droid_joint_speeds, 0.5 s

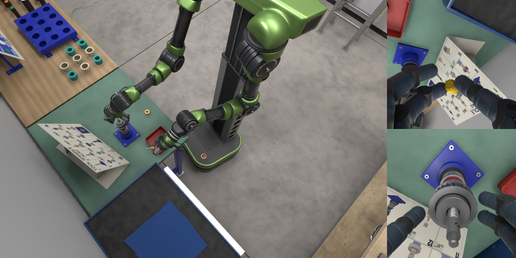R joints -19 19 81 -31 -74 -129, 620 -87 1033, 1 0 -100, -87 50 -1, 59, tips 0 -38 145, 12 38 147, -12 37 146. L joints -4 -14 126 -18 -52 -126, 525 183 1130, 51 -27 -82, 75 61 26, 12, tips 0 12 146, 12 -24 147, -12 -11 147. Torso joints 832. Base. Camera 592 595 2257, -23 -33 -92, -86 51 3

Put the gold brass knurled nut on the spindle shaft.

[0.13, -0.40, 0.39, -0.02, -0.01, 0.06, 0.49, 0.000, 0.000, 0.000, 0.000, 0.000, 0.000, 0.000, 0.000, 0.000, 0.00, 0.00, 0.00, 0.00, 0.00, 0.00, 1.00, 0.000, 0.000, 0.000, 0.000, 0.000, 0.000, 0.000, 0.000, 0.000, 0.000, 0.000, 0.000, 0.000]
